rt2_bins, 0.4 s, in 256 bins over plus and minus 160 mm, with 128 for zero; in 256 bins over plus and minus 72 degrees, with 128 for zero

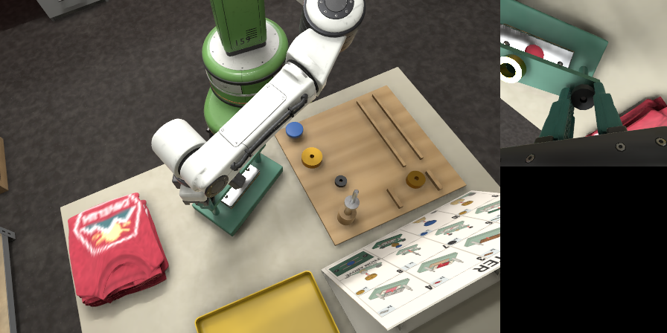R 791 -279 931, 0 -1 -100, 93 -36 0, 28. Base. Camera 1125 -199 1660, -46 4 -89, 28 95 -10

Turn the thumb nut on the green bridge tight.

0 127 128 128 128 128 43 206 128 128 128
